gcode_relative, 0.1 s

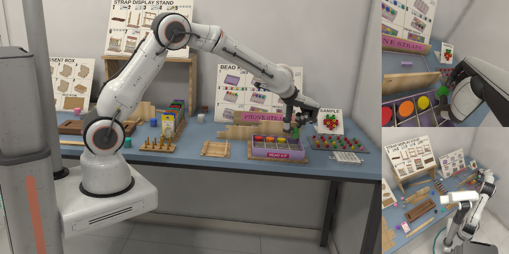R 798 -128 83, 15 4 -99, 99 3 15, 13, tips 24 41 155, 25 89 156, 9 62 95, -14 59 84, -30 58 76. Base. Camera -269 -929 543, 54 77 -34, 82 -57 1

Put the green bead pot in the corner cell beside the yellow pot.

G91 G1 X-1.0 Y0.9 Z0.1 A0.0 B0.0 C0.0 S9.7
